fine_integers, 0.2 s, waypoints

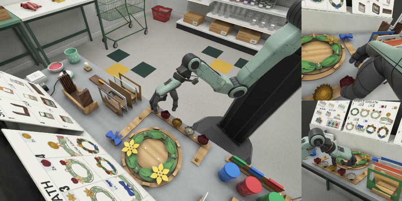R 614 -149 81, 16 33 -93, 91 -41 1, 73, tips 19 11 149, 31 103 150, 8 103 150, -13 48 80. Camera 933 227 711, -34 -56 -76, -86 52 1
61369,-14864,8077,-24461,-15774,-4722,7312,1918,1071,14880,3078,10263,14995,784,10323,14987,-1350,4837,7968

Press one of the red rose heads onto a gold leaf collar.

60525,-15106,6570,-24242,-15881,-4617,7076,1918,1171,14880,3076,10092,15009,836,10146,14990,-1350,4837,7869
